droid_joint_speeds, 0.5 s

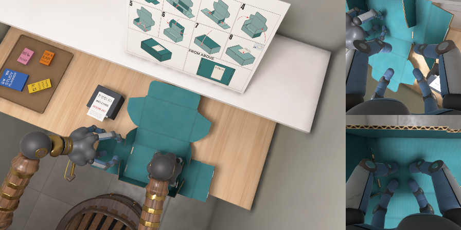R joints 41 7 -48 91 5 -96 -42, 577 -221 21, 1 0 -100, 65 76 0, 43, tips 0 -32 179, 31 1 178, 0 31 179, -32 0 179. L joints -33 -1 19 111 25 -87 -22, 577 1 165, 25 -50 -83, -70 50 -51, 73, tips 0 45 179, 48 0 179, 0 -48 179, -49 0 179. Torso joints 564. Base. Camera 573 -262 1134, 21 8 -97, 35 -94 0

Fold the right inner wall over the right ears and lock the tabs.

[0.00, 0.00, 0.00, 0.00, 0.00, 0.00, 0.00, 0.75, 0.000, 0.000, 0.000, 0.001, -0.002, 0.002, 0.000, 0.000, 0.000, 0.000, 0.002, 0.000, 0.10, 0.48, 0.02, -0.62, -0.10, -0.38, -0.11, 0.72, 0.000, -0.019, 0.000, -0.014, 0.000, 0.000, 0.000, 0.014, 0.000, 0.015, 0.000, 0.000, 0.000, 0.000, 0.000, 0.000]
